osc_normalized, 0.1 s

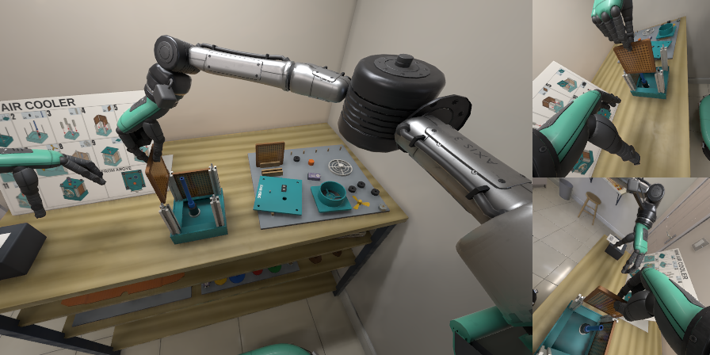R 519 138 252, 0 3 -100, 4 100 3, 0, tips 15 39 124, 16 57 125, 7 45 63, -10 43 55, -22 42 51. L 501 322 192, -13 -11 -98, -64 77 0, 96, tips 15 12 123, 21 -106 124, 4 -106 125, -13 -107 122, -28 -104 102. Base. Head -14 41. Camera 108 -20 550, 69 -18 -70, -23 -97 1

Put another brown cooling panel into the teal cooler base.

[0.001, 0.000, -0.007, 0.000, 0.000, 0.000, 0.99, 0.000, 0.000, 0.000, 0.000, 0.000, 0.000, 0.000, 0.000, 0.000, 0.000, 0.000, 0.000, 0.000, 0.000, 0.000, 0.000, 0.000, 0.000, 0.000, 0.000, 0.000, -1.00, 0.000, 0.000, 0.000, 0.000, 0.000, 0.000, 0.000, 0.000, 0.000, 0.000, 0.000, 0.000, 0.000, 0.000, 0.000, 0.000, 0.000, 0.000, 0.000, 0.000]
